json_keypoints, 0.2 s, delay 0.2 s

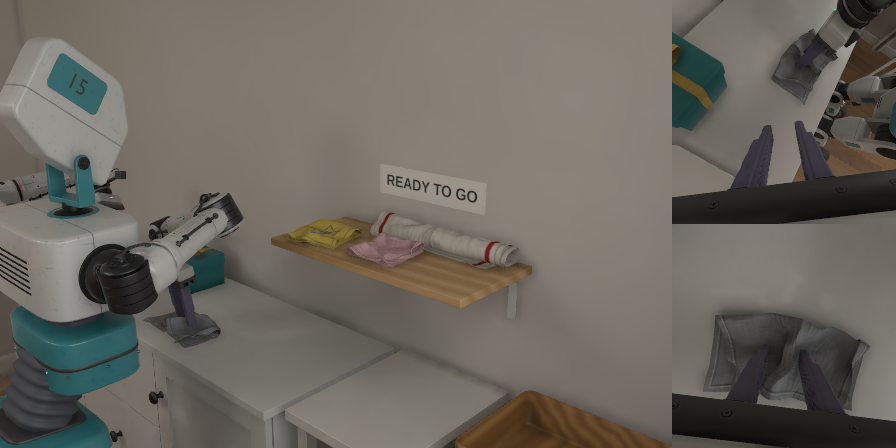R 407 147 63, 17 -1 -99, -6 -100 0, 42. L 380 397 206, 5 -53 -85, -77 -56 30, 32. Base. Camera -529 -1360 839, 68 68 -29, 71 -71 -1
{"right": {"points": [387.2, 147.8, 181.6, 409.1, 177.8, 63.3, 405.0, 115.4, 63.3]}, "left": {"points": [373.2, 460.8, 308.0, 359.6, 382.5, 214.3, 399.7, 411.9, 198.5]}, "base": [0.0, 0.0, 0.000]}

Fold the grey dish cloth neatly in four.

{"right": {"points": [387.3, 147.9, 176.2, 409.2, 177.8, 57.8, 405.1, 115.4, 57.8]}, "base": [0.1, -0.1, 0.000]}
